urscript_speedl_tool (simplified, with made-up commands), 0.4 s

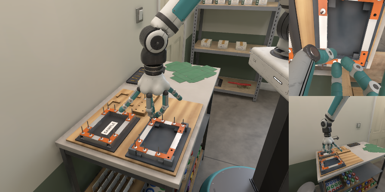R 22 416 615, 0 100 -1, 28 0 -96, 12, tips 0 -14 146, 113 -36 129, 9 11 147, -9 11 147, -107 -35 135. Base. Camera 560, -1 50 87, 100 3 0

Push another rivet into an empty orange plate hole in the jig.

speedl(in_tool([0.039, -0.236, -0.001, 0.00, 0.00, 0.00]), a=5)
rq_move(234)
set_thumb([0.000, 0.000, 0.000])
set_index([0.000, 0.000, 0.000])
set_middle([0.000, 0.000, 0.000])
set_ring([0.000, 0.000, 0.000])
set_little([-0.003, 0.000, -0.001])
set_base([0.000, 0.000, 0.000])
